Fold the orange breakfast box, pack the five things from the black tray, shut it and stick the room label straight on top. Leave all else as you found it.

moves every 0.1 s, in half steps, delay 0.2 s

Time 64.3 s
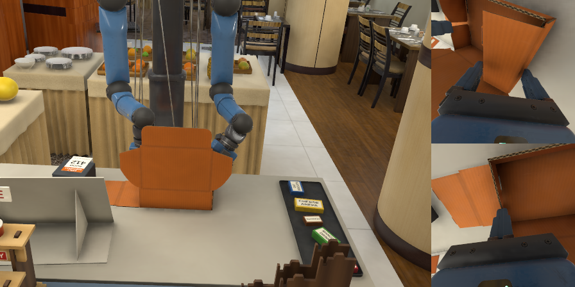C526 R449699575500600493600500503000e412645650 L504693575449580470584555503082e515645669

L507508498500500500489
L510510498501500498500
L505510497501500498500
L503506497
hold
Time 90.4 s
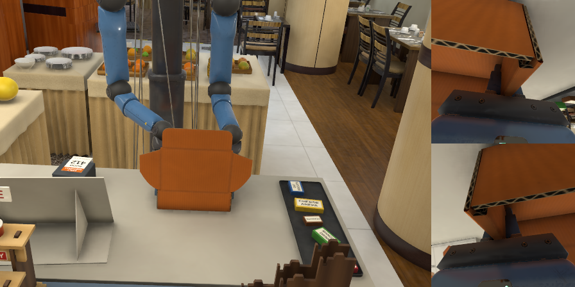C526 R464712570502590456600500504015e411645655 L527713573501591458600500504014e514645675

R504504498497500500505
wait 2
R503504500500500500500 L501506498
R503504503504500501516 L503502497500502500516
L501500496
R500504500503500500500 L500500497
R500504500
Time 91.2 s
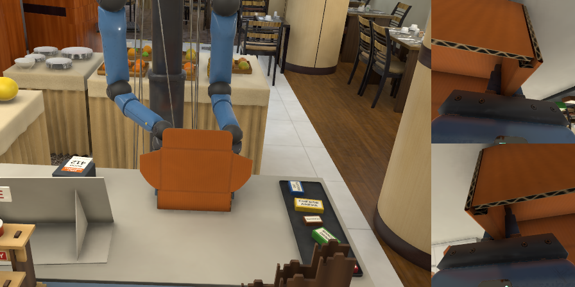C526 R464713571501590457600500503014e412645655 L527713573501591458600500503014e514645675

hold
hold
R500496500 L500496500
R500460500504500501500 L500458503504498501500
R500418503510500500500 L502418504510498500500
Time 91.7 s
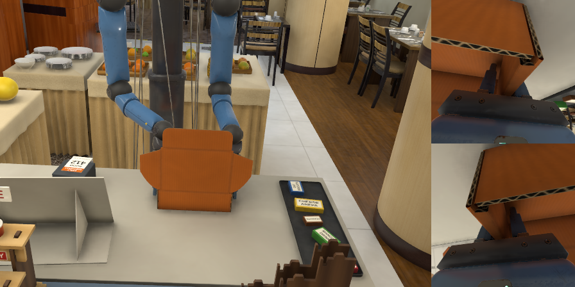C526 R465713571501591458600500503030e412645654 L527713572501591458600500503030e514645674

R498398506516500500500 L502398507516500500500
R487400507517500501495 L497400510517500501500
R445430507512498502500 L460430524512496502500
R401462507506496502500 L418462541506490499500
R379476513503494500495 L396478549503488500500
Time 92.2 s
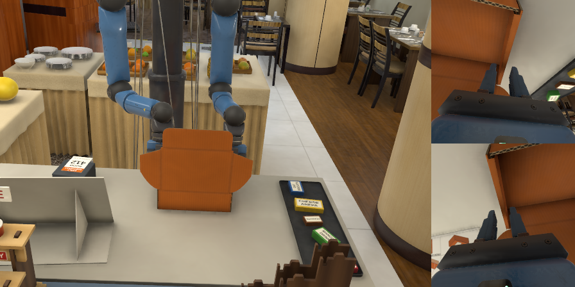C526 R463692572501595468600500503030e413645653 L527693574501595468600501503030e514645671

R377478516502492501500 L392482551502488501500
R378480520502492501495 L392486551502486501500
R381484520502492501500 L394490548502484501500
R381486520502492501495 L395492546502484501500
R380488524503492503500 L394492548503484503500
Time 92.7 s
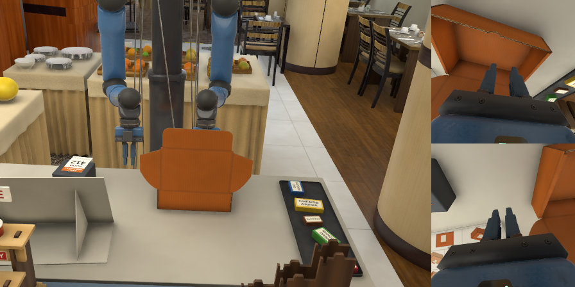C526 R433684576503596471600500510015e404645666 L501685587504595471599500515030e514645681

R379490528503490503497 L393490550503482503500
R380492531503488503500 L401490546503484503500
R380494534503488503497 L438494529502490501500
R380492534503486503500 L478498511502496501500
R382488531503484503500 L497500500
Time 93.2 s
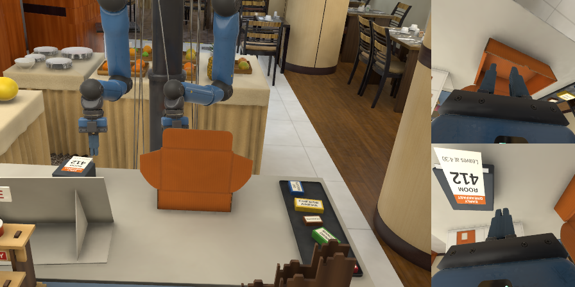C526 R397681584506596474598499521000e411644675 L471683601509596473595500531030e514645677

R392486528503486503500
R431492519503490503500
hold
hold
hold
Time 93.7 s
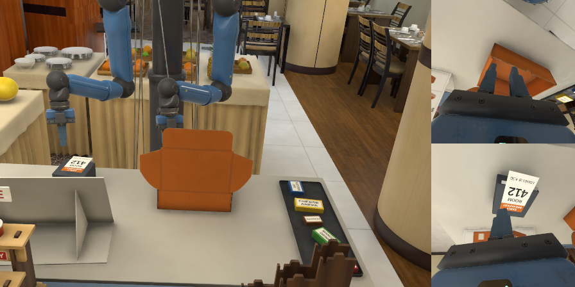C526 R372679592508597477595499532000e412645667 L470683601508596474595500532030e514645677

hold
hold
L500500500
hold
L500500503
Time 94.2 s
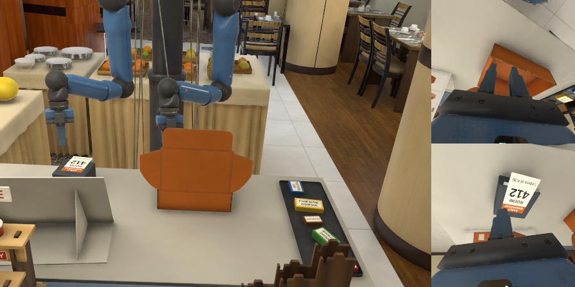C526 R372679592508597477595500532000e412645668 L470683602508596474595500532030e514645677

hold
hold
hold
B500502499
B501509496
B503519491
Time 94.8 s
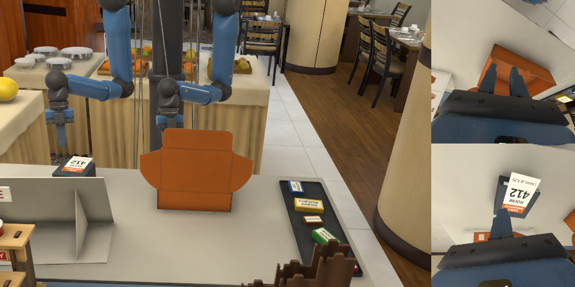C526 R372679592508597477595500532000e412645668 L470683602508596474595500532030e514645677

B505530486
B507539482
B509547478
B510553475
L501500498 B511558472
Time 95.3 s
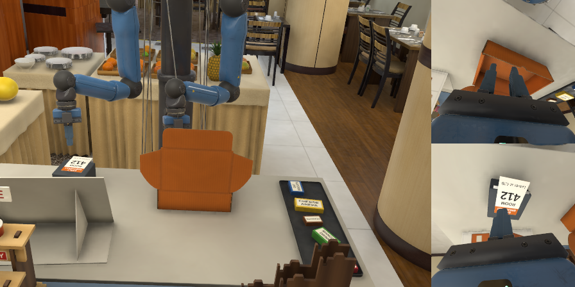C526 R382679596507597477596500527000e429645669 L481683601507596473596500527030e532645673

B512561471
B512563470
B512564469
B512562470
B511559472
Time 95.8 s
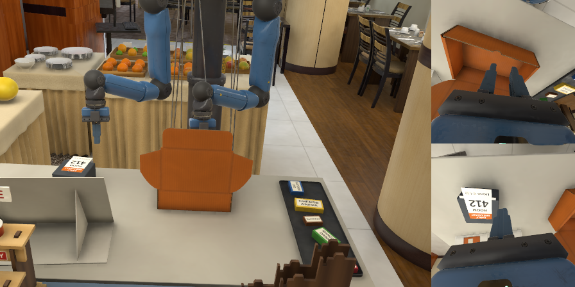C526 R404679601504597476598500518000e455645671 L502683597505596473598500517030e557645665

B510554474
B509548477
B508540481
B506532485
B504523489
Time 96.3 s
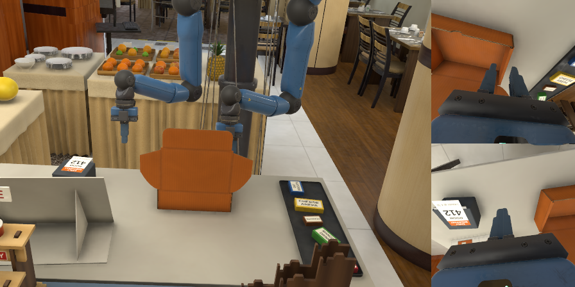C526 R428678605501597476600500507000e485645669 L525683591501596473600501507030e586645653

B502513494
hold
hold
hold
hold
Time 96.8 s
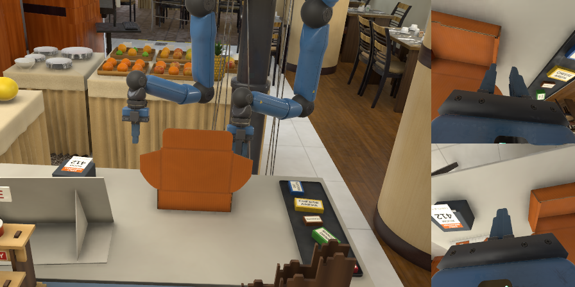C526 R436679606501597476600500504000e495645667 L533683588500596473600501503030e596645648

R503498500
hold
hold
hold
hold
